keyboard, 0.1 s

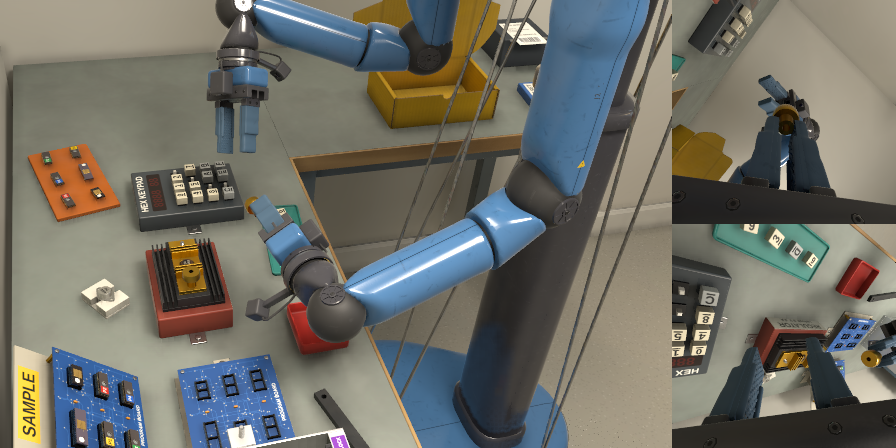R -106 733 1112, 4 80 -60, 75 -43 -51, 42. L -47 721 931, -46 -1 89, -43 -87 -24, 13. Base. Camera 895, 5 62 78, 100 -8 0

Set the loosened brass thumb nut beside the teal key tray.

R> d2 r1 s7 k1 e6 l7 z3 L> s1 x13
